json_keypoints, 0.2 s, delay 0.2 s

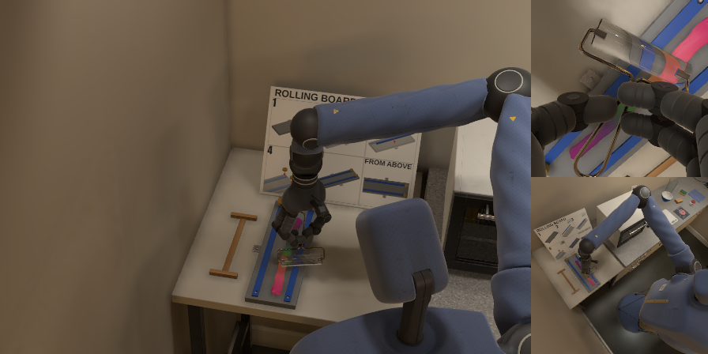R 711 63 93, -2 2 -100, -34 94 3, 1, tips 0 -13 159, 15 8 158, -15 12 161. Base. Camera -790 327 1527, 77 -9 -63, -12 -99 0
{"arm": {"points": [713.9, 60.8, 212.6, 714.6, 53.5, 92.3, 707.6, 73.0, 92.9], "thumb": [0.0, -13.5, 159.3], "index": [15.2, 7.5, 158.2], "middle": [-15.2, 11.9, 161.3]}, "base": [0.0, 0.0, 0.000]}

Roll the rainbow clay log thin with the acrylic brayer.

{"arm": {"points": [692.6, 107.9, 204.2, 689.1, 101.8, 84.0, 688.0, 121.7, 84.7], "thumb": [0.0, -9.2, 156.8], "index": [15.2, 7.2, 158.0], "middle": [-15.2, 6.5, 158.7]}}
